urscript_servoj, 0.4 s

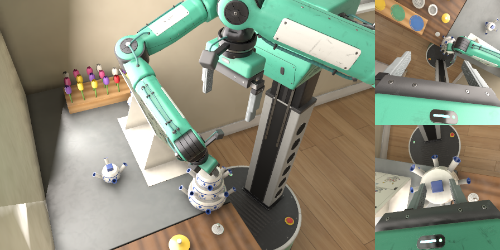R joints 72 11 -104 89 101 -79 -105, 414 41 968, -48 -1 -88, -2 100 0, 50. L joints 116 40 -89 100 -67 103 -117, 541 180 1419, 1 -1 -100, 0 -100 1, 110. Torso joints 832. Base. Camera 980 517 1862, -50 -52 -69, -73 68 2
servoj([1.2633, 0.1876, -1.8175, 1.5518, 1.7583, -1.3724, -1.8373]) # right
rq_move(140) # right
servoj([2.0316, 0.6968, -1.5545, 1.7475, -1.1655, 1.7984, -2.0402]) # left
rq_move(0) # left
set_torso([0.832])
set_base([0.000, 0.000, 0.0000])

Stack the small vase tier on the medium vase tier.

servoj([1.3394, 0.2206, -1.7658, 1.5403, 1.8030, -1.4448, -1.8677]) # right
set_base([0.000, 0.000, -0.0001])
